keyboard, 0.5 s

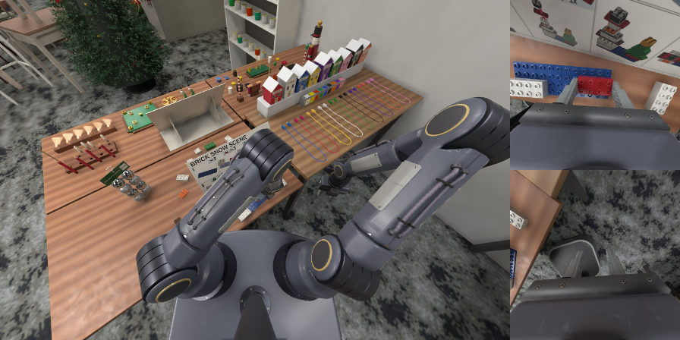R 322 722 316, 0 100 0, 98 0 -22, 42. L 29 805 352, -19 97 18, 72 1 70, 62. Base. Head 0 58. Camera 834, 0 85 53, 100 0 0

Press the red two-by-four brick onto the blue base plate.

L> f10 x10
